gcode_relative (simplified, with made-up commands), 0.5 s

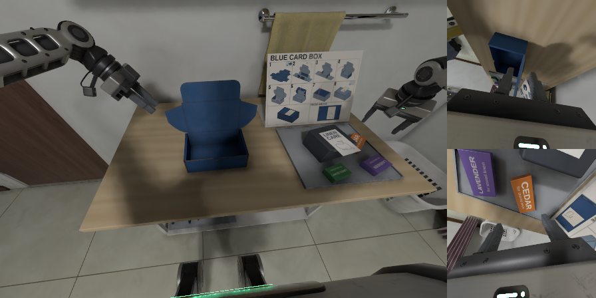R 481 -602 127, 20 -23 -95, 77 64 0, 80. L 559 177 201, -6 -57 -82, 100 0 -7, 33. Base. Head -6 49. Camera 118 -8 473, 66 -6 -75, -10 -100 0

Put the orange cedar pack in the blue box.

T1 G91 G1 X10.0 Y6.7 Z-82.5
